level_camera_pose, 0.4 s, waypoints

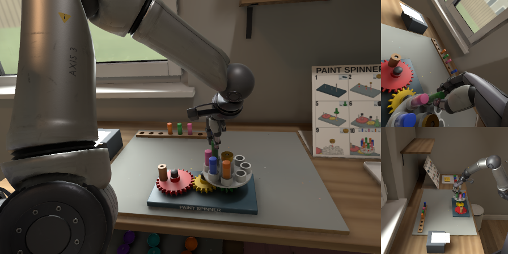R 45 289 511, 0 100 0, -19 0 98, 11, tips 13 27 105, 21 50 106, 5 51 105, -8 35 49. Base. Camera 435, -3 43 90, 100 6 0
R511572378500600500481500598011t500500500i500500500m500500500r500500500 B500500500

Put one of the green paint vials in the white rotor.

R511574378500600500481500598000t501507498i499495499m500497499
